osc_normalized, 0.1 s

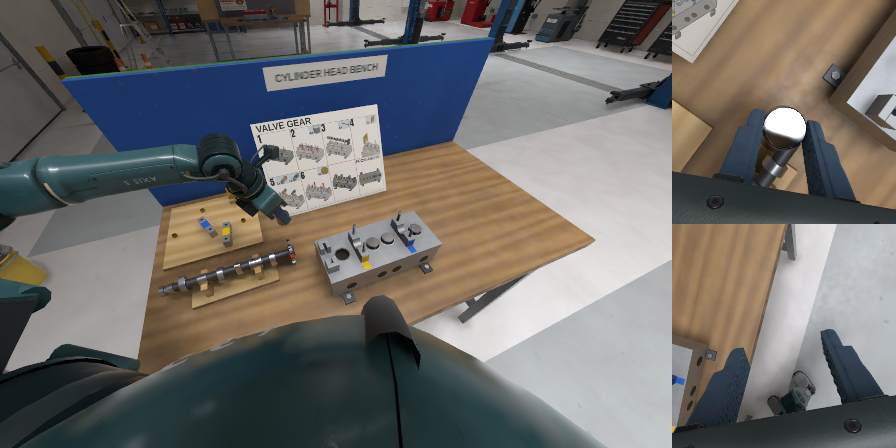R 376 -418 389, 28 -15 -95, -51 -86 -1, 58. L 459 215 167, 31 -21 -93, -56 -83 0, 31. Base. Head 10 49. Camera 106 14 567, 65 12 -75, 18 -98 0

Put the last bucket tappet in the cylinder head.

[0.000, 0.000, 0.000, 0.000, 0.000, 0.000, -0.06, -0.033, -0.146, 0.000, 0.000, 0.000, -0.103, 1.00, 0.000, 0.000, 0.000, 0.000, 0.000]
